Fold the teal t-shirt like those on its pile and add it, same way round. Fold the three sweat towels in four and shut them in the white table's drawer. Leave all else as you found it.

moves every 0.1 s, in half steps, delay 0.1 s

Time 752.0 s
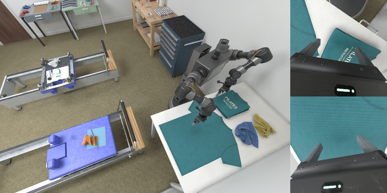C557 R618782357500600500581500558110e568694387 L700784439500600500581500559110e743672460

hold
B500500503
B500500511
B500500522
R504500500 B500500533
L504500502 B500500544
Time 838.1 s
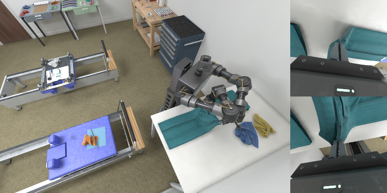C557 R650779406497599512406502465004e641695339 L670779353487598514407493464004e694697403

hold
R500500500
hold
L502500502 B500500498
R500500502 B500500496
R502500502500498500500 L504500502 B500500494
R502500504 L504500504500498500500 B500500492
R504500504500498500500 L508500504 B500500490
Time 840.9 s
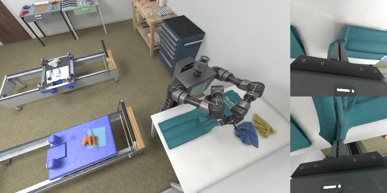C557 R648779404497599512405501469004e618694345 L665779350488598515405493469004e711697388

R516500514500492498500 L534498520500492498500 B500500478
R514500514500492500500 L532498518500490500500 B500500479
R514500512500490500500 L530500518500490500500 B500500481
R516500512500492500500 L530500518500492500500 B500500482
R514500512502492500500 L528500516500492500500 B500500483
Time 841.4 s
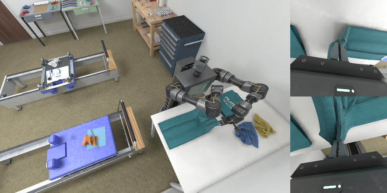C557 R648779404498599512405502469004e614694348 L666779350488598515405493468004e715697384

R512500512502494500500 L526500514500494500500e528496516 B500500484
R510500510500494500500 L524500514500494500500e526494516 B500500486
R510500510500494500500 L522498512500494500500 B500500488
R510500508500494500500 L520500514500494500500 B500500490
R508500508500494500500 L518500510500496500500 B500500492
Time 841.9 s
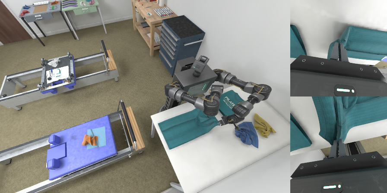C557 R648779404498599512405502468004e612694350 L667779351488598515406493467004e719697383

R506498506 L516500508500496500500 B500500493
R506498506500498500500 L512498506500496500500 B500500495
R506500504500498500500 L508498506
R504500504 L508500506500498500500
R502500502500498500500 L508500504
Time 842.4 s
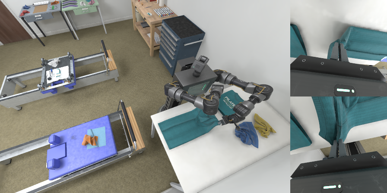C557 R649779405497599512406502467004e611694352 L668779352488598514406493466004e721697382

R502500502 L506500504
hold
hold
hold
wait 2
R492490498 L492488498e490482502
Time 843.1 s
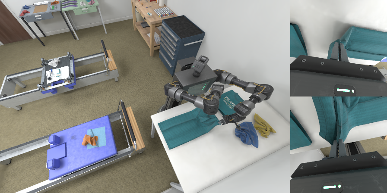C557 R650779405497599512406502466004e612694352 L669779352487598514406493465004e723697383

R482476494 L484476496498500498500e478464504
R470462490500498498500 L474462492496498496500e468456502
R460454490 L464454490494498494500e458450502
R456454486500498498500 L458452486494498494500e450444504
R454456484 L456456484494498496500e446452502
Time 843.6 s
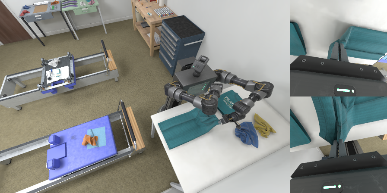C557 R645772404498599512406503465004e606689350 L665772351490599512407494465004e717689384

R452460484500498498500 L454458484494498496500
R450462482 L452462484494498496500
R448466480500500496500 L450466482494498494500
R446470480502500494500 L446468480492500492500
R444472480502500494500 L444472478492500492500
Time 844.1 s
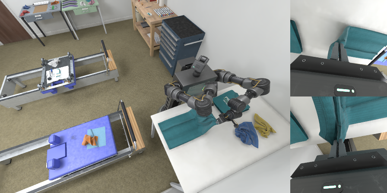C557 R632762399501599512407505464004e591682344 L653762346494600507407497463004e703679383

R444476480502500496500 L446476480492500492500
R454482484500500496500 L454482484492500494500
R468488490 L468488488
R486494494 L484494494
R498498498 L498498498498500500500
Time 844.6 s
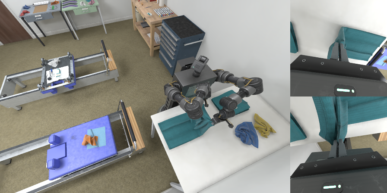C557 R619756394506599512407510464004e574680339 L640756342500600500407500464004e688675382

hold
hold
hold
hold
hold
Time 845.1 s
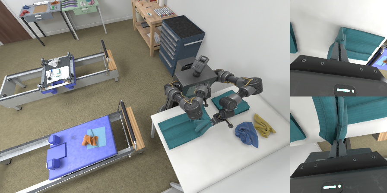C557 R619756394505599513407509464004e573680339 L640756341500600499407500464004e687675382

hold
B500500498
L502500502 B500500497
L504500502 B500500495
R502500502500498498500 L506498502500498500500 B500500493
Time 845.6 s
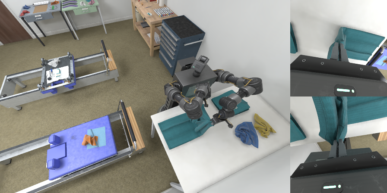C557 R619756394505599512407509464004e573680339 L639756341500600500407500464004e687675382

R506500502 L508498502 B500500491
R506500502500498500500 L510500502502498498500 B500500490
R506500502500496500500 L512500504502496498500 B500500488
R508498502500496500500 L516500504500496500500 B500500486
R510498502500496500500 L518500504498496500500 B500500485
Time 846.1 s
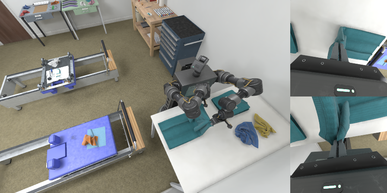C557 R618756394506599512407510465004e570680340 L638756341500600500406501465004e686675379

R512500502500494500500 L520500506500494500500 B500500484
R512500502500494500500 L524500508500494500500 B500500482
R514500502500494500500 L526498508500494500500 B500500480
R514500502500494500500 L528500508500494500500 B500500479
R516500504500492500500 L530500508500492500500 B500500479
